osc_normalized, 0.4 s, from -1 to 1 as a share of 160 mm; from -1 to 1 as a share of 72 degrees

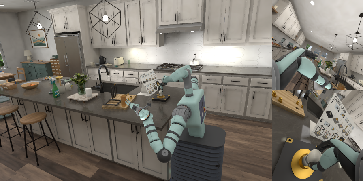R 497 -525 97, 0 2 -100, 81 -59 -1, 39, tips 14 16 104, 20 67 105, 6 67 105. L 442 246 261, 53 -84 -6, -78 -47 -42, 81, tips 13 10 103, 18 -89 104, 3 -89 105. Base. Camera -222 1365 786, 47 -83 -31, -88 -47 -6

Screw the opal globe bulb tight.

[0.003, -0.003, -0.003, -0.001, 0.005, -0.577, 0.41, -0.006, -0.021, 0.005, 0.001, 0.012, 0.003, 0.001, 0.015, 0.005, 0.000, 0.000, 0.000, 0.000, 0.000, 0.000, -1.00, 0.000, 0.000, 0.000, 0.000, 0.000, 0.000, 0.000, 0.000, 0.000, 0.000, 0.000, 0.000]
